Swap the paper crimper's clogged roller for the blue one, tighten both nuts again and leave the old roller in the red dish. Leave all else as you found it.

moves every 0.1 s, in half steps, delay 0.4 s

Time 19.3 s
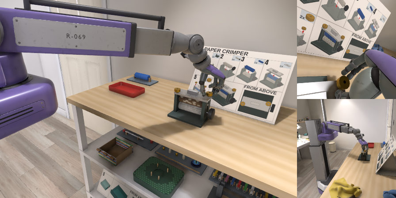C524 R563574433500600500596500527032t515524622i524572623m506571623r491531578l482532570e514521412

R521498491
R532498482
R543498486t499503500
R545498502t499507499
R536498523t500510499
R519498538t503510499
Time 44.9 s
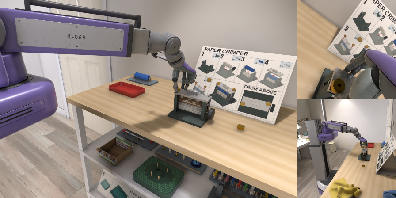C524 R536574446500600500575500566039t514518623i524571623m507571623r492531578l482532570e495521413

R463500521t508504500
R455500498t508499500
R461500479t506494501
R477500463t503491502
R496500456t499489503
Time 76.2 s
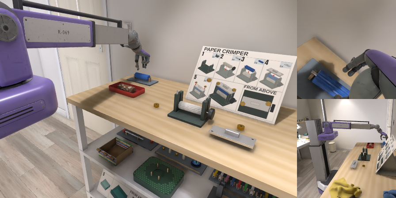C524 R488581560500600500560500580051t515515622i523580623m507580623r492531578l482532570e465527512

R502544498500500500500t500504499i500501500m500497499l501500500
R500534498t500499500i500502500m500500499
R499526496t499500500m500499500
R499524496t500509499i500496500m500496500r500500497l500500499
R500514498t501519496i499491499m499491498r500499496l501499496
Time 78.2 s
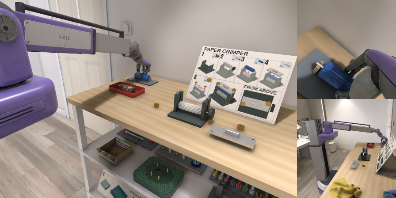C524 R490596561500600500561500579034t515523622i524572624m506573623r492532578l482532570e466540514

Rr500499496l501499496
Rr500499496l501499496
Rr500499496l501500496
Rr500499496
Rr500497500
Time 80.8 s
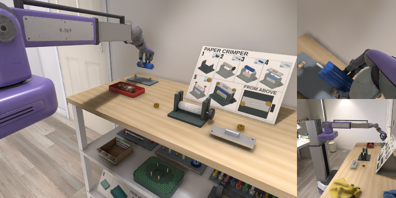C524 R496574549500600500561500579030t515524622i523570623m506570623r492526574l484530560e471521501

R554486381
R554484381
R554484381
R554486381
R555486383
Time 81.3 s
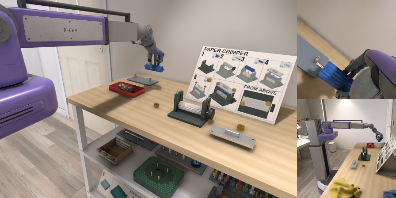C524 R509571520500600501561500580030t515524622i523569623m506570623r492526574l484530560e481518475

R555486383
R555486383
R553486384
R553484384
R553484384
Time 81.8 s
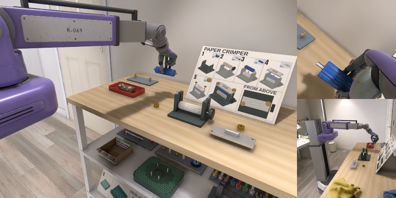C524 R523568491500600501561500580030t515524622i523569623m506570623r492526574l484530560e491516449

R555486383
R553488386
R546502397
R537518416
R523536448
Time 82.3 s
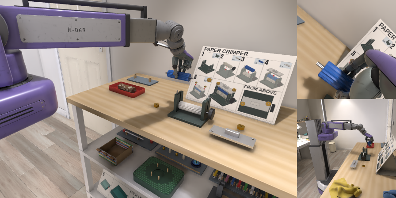C524 R536564462500600501561500580030t515524622i523569623m506570623r492526574l484530560e501513424

R511540478
R501530496
hold
hold
hold
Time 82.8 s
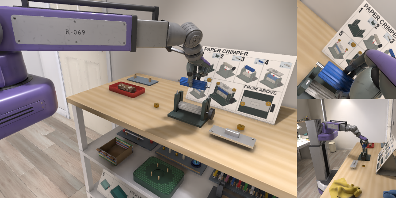C524 R547567440500600501561500580030t515524622i523569623m506570623r492526574l484530560e510515406

hold
hold
R496498501
hold
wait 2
R500516502500492500500
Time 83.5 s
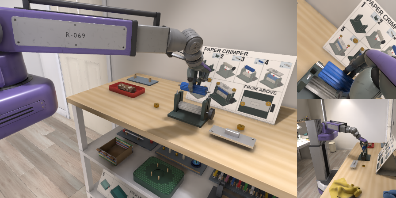C524 R547571439500600500561500579030t515524622i523569623m506570623r492526574l484530560e510518406

R503534506500486500500
R503540504500488500500
R502538500
R498536498
R498536500
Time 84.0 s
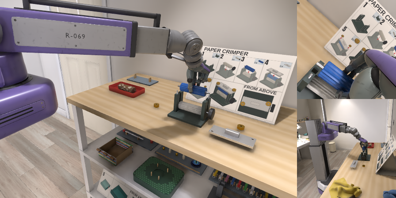C524 R547573440500600500558500581030t515524622i523569623m506570623r492526574l484530560e510519406

R498530500
R500522500
R500512500
R500504500
hold
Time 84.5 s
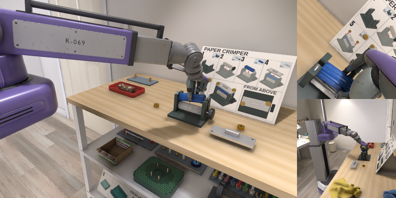C524 R547583440500600500555500583030t516524622i523569623m506568622r492526574l484530560e512528406

hold
Rt501514496i499492499m500494498
Rt500501500i500501500m500501500
Rt500499500
R500500500i500501500m500501500
Rt500500499m500501500
R500496500i500501500
R500470500t500496500i500505500m500505500l500500501
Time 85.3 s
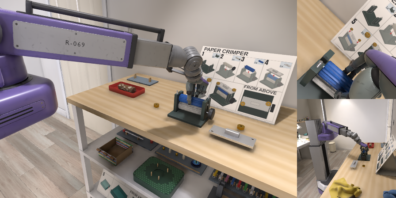C524 R547585440500600500555500583033t517522622i523570623m506569623r492526574l484530560e512530406

R500442500t499493500i500508499m500508500r500503502l499501505
R506420497500502500500t499495500m500506500r500504503l499501507
R519416489t499499500i500503500l499501507
R553446473500504500500r499503502l499501506
R587484454t499502500l499500503
R599512440500504500500l499501502
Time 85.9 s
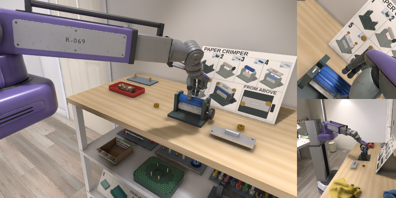C524 R547578440500600500555500583046t516516622i523577623m506576623r492527575l484531563e512526406

R591520427l500501502
R573522415500504500500
R556520408500504498500
R536522396500504498500
R519522390500504498500
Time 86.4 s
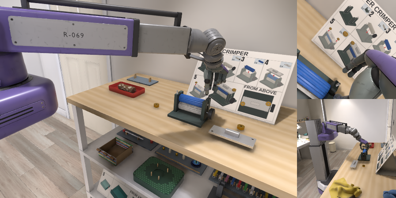C524 R564571430499600500558500582047t515517622i523579623m506578623r491531578l482532569e525518400

R505528386498504500500
R496534396498504500500
R492544430498504500500
R495546466
R499532490
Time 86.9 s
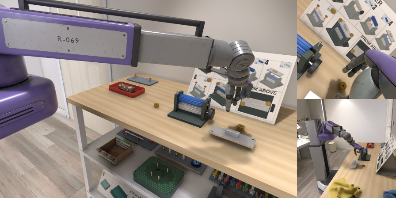C524 R575577406500600501560499580046t515517622i523579623m506578623r491531579l482532570e537523381

hold
R498500500
hold
hold
R498520502t500502500i501502500m500497500
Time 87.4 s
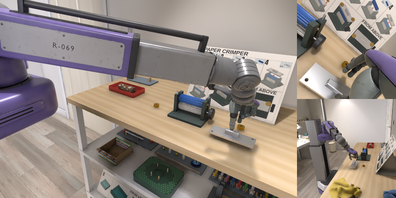C524 R574587393500600500562500579046t515517622i523579623m506578623r491531579l482532570e536532368

R498540502t500506500i501498500m500495500
R498544502t500509500i500494500
R498534500t500504500i500493500m500495500
R498520500t500503500i500493500m500496500
Rm500499500
Rt501510498i499492499m500496499r500499497l500500499
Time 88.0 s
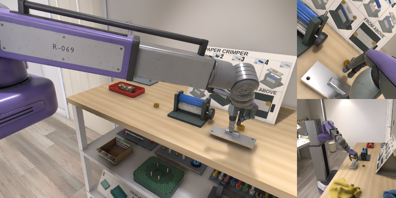C524 R574590393500600500562500579043t515519622i524579623m506575623r491531579l482532570e536535368

Rt500501500i500498500m500499500r500500499l500500501
Rt500504499i500497499m500497499l500500501
Rt500499501i500497500m501499501
Rt500503501i500495500m501497501
Rm500497501
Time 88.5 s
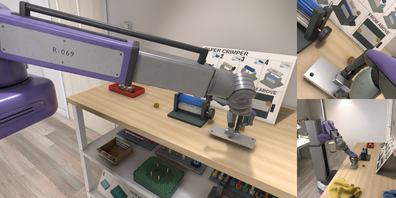C524 R574595393500600500562500579027t515527622i524568623m506570622r491531578l482532570e536539369

Rt500505500i500495499m500495500
Rt500505500i500495499m500494500
Rt500505500m500494500
Rt500500499i500502501m500494500
Rt500505498i499501500m500498499
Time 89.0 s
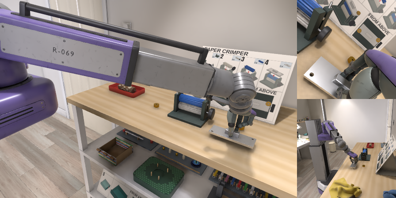C524 R574595393500600500562500579019t515530622i524563623m507566623r491531578l482532570e536539369

Rt501514495i499496499m499495497r500499496l501500498
Rt502522492i499491498m499491495l502499496
Rt502521491i499491497m499488494r501499496
Ri498490497r501499496l502499496
Rr500499496l501499496
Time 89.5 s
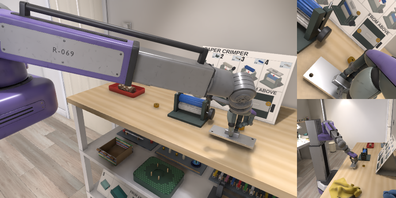C524 R574595393500600500562500579014t515532622i524562623m507560624r491531578l482532570e536539369

Rt502520492r500499496l501499496
Rr500499496l501500496
Rr500497499
hold
hold
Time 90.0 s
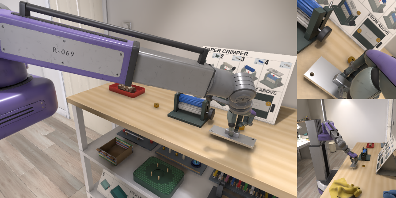C524 R574595393500600500562500579011t515535622i523561622m506560623r492530573l484530564e536539369

Rr500499502
hold
Rr500499502
hold
hold
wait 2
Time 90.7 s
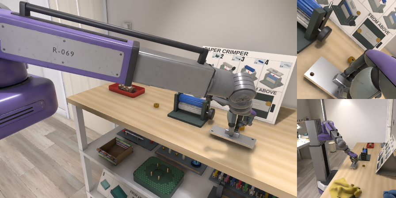C524 R574595393500600500562500579011t515535622i523561622m506560623r492526573l485530560e536539369

R498470500
R492444503
R466426515
R437424529
R415430542
R410438553
R416446564
R429446572502498500500
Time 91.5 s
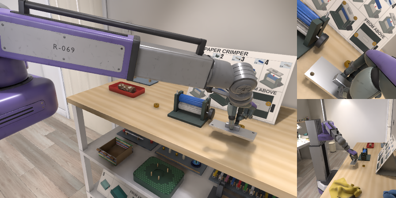C524 R572587394500600500562500579011t515535622i523561622m506560623r492526573l485530560e533532369

R445448582
R458446589
R473448597
R486448603
R498464601
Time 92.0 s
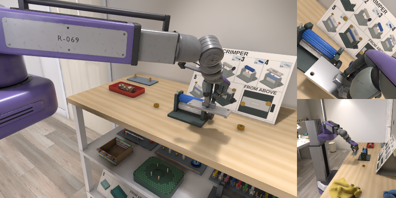C524 R552572408500600500561500579011t515535622i523561622m506560623r492526573l485530560e513519380

R504486588
R504512556
R502530526
R501526504
hold
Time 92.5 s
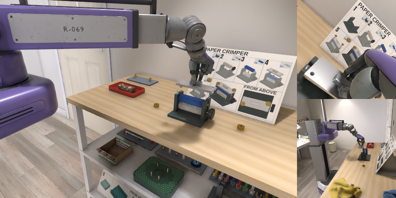C524 R546560432500600500561500579011t515535622i523561622m506560623r492526573l485530560e508510400

hold
hold
R498510498502496502500
R498522498502492502500
R500528498
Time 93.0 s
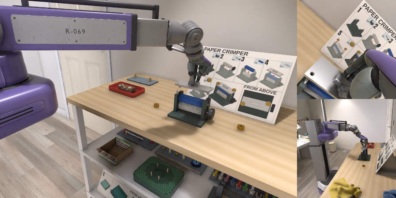C524 R547565440500600500561500579011t515535622i523561622m506560623r492526573l485530560e510513406

R500524498
R500518498
R498512498
R498510500
R498512500
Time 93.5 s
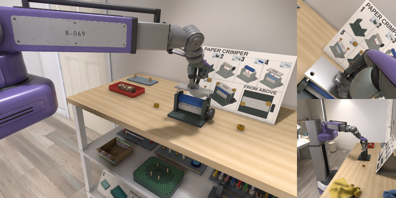C524 R547569440499600501558499581011t515535622i523561622m506560623r492526573l485530560e511517405

R500514500
R500512498
R500506498
hold
hold
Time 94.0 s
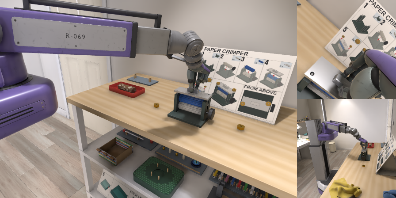C524 R547573440499600501558500581011t515535622i523561622m506560623r492526573l485530560e511520405

R498500500t501515494i499493498m500491496
Rt500505499i500498500m500497499
Rt500499500i500501500m500501500
hold
Rt500499500i500501500m500501500
R500496498500498500500
R500474498t500497500i500503500m500503500
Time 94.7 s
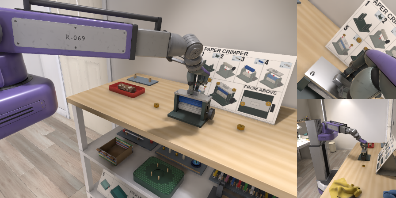C524 R547575440499600501558499581013t515534622i523562623m507561623r492526573l485530560e511522405

R496452501500496500500t500493500i500507500m500507500r500502501l499500503
R479444511500490500500t500490500i500511500m500510500r500504503l499501507
R457458524500482500500t500490500i500511500m500510500l499501507
R431490540500476500500r499503503l499502507
R410520551500474500500i501502500r500501501l499500503
R401536556500474500500t500499500i501499500r500501501l499500503
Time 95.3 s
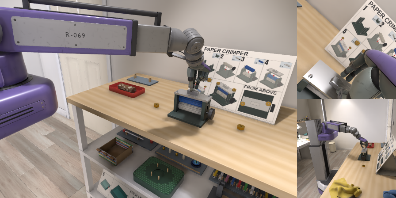C524 R546569440499600501556500583025t515528622i523568623m506567623r492527574l484530561e511518405

R399540558500474500500r500501500l499501502
R406546553500474500500l500501502
R415556546500476500500
R434570535500476502500
R455578526500476502500
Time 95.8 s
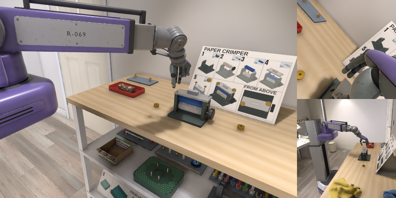C524 R527571451500600500538500592041t515520622i524575623m506575623r492531578l482531569e499517411

R476572515500480500500
R489556506500486500500
R496532501500492500500
hold
hold
